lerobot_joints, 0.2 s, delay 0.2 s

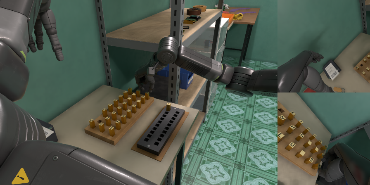R joints 67 30 -43 91 34 -88 20, 633 -205 856, 4 -20 -98, 98 22 0, 9, tips 15 30 124, 15 64 126, 6 44 74, -10 40 66, -22 40 59. L joints 115 27 -66 72 68 -98 40, 620 161 1133, 0 0 -100, -100 0 0, 96, tips 15 12 123, 21 -106 124, 4 -106 125, -13 -107 122, -28 -104 102. Torso joints 191. Base. Camera 139 345 1283, 60 -61 -51, -73 -68 -5
{"right_j1.pos": 67.2, "right_j2.pos": 30.0, "right_j3.pos": -43.2, "right_j4.pos": 91.2, "right_j5.pos": 33.7, "right_j6.pos": -87.7, "right_j7.pos": 20.1, "right_grip.pos": 9, "right_thumb_x.pos": 15.2, "right_thumb_y.pos": 29.9, "right_thumb_z.pos": 124.2, "right_index_x.pos": 15.3, "right_index_y.pos": 64.0, "right_index_z.pos": 125.7, "right_middle_x.pos": 6.2, "right_middle_y.pos": 43.6, "right_middle_z.pos": 74.3, "right_ring_x.pos": -9.6, "right_ring_y.pos": 40.2, "right_ring_z.pos": 65.9, "right_little_x.pos": -21.5, "right_little_y.pos": 39.6, "right_little_z.pos": 58.9, "left_j1.pos": 115.3, "left_j2.pos": 26.8, "left_j3.pos": -65.7, "left_j4.pos": 72.1, "left_j5.pos": 68.0, "left_j6.pos": -97.8, "left_j7.pos": 39.8, "left_grip.pos": 100, "left_thumb_x.pos": 15.1, "left_thumb_y.pos": 12.0, "left_thumb_z.pos": 123.1, "left_index_x.pos": 21.1, "left_index_y.pos": -105.7, "left_index_z.pos": 124.2, "left_middle_x.pos": 4.0, "left_middle_y.pos": -106.2, "left_middle_z.pos": 125.3, "left_ring_x.pos": -12.5, "left_ring_y.pos": -106.9, "left_ring_z.pos": 121.5, "left_little_x.pos": -28.1, "left_little_y.pos": -104.4, "left_little_z.pos": 102.2, "t1.pos": 190.9, "forward.pos": 0.0, "left.pos": 0.0, "turn_left.pos": 0.0}

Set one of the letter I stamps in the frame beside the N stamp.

{"right_j1.pos": 64.6, "right_j2.pos": 30.6, "right_j3.pos": -43.5, "right_j4.pos": 90.8, "right_j5.pos": 32.5, "right_j6.pos": -84.9, "right_j7.pos": 20.2, "right_grip.pos": 2, "right_thumb_x.pos": 15.2, "right_thumb_y.pos": 33.9, "right_thumb_z.pos": 124.2, "right_index_x.pos": 16.3, "right_index_y.pos": 58.0, "right_index_z.pos": 125.7, "right_middle_x.pos": 6.1, "right_middle_y.pos": 43.7, "right_middle_z.pos": 74.5, "right_ring_x.pos": -9.6, "right_ring_y.pos": 40.1, "right_ring_z.pos": 65.1, "right_little_x.pos": -21.5, "right_little_y.pos": 38.6, "right_little_z.pos": 59.9, "left_j1.pos": 115.3, "left_j2.pos": 26.8, "left_j3.pos": -65.7, "left_j4.pos": 72.1, "left_j5.pos": 68.0, "left_j6.pos": -97.8, "left_j7.pos": 39.8, "left_grip.pos": 100, "left_thumb_x.pos": 15.1, "left_thumb_y.pos": 12.0, "left_thumb_z.pos": 123.1, "left_index_x.pos": 21.1, "left_index_y.pos": -105.7, "left_index_z.pos": 124.2, "left_middle_x.pos": 4.0, "left_middle_y.pos": -106.2, "left_middle_z.pos": 125.3, "left_ring_x.pos": -12.5, "left_ring_y.pos": -106.9, "left_ring_z.pos": 121.5, "left_little_x.pos": -28.1, "left_little_y.pos": -104.4, "left_little_z.pos": 102.2, "t1.pos": 190.9, "forward.pos": 0.0, "left.pos": 0.0, "turn_left.pos": 0.0}
